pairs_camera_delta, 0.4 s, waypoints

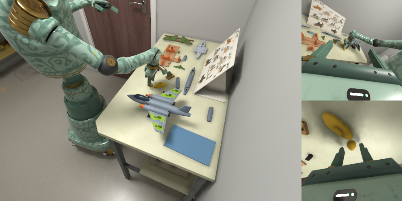R 1 -122 1069, -9 62 78, -39 70 -60, 47. L -263 -582 1068, 71 59 -38, -63 30 -71, 110. Base. Camera 1540, -2 -66 -75

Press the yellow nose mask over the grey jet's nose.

R: position x=-2 y=+12 z=+16 rotation rx=+0.1 ry=+0.1 rz=+0.0 | L: position x=+0 y=+0 z=+0 | base forward=+0 left=+0 turn_left=+0.0
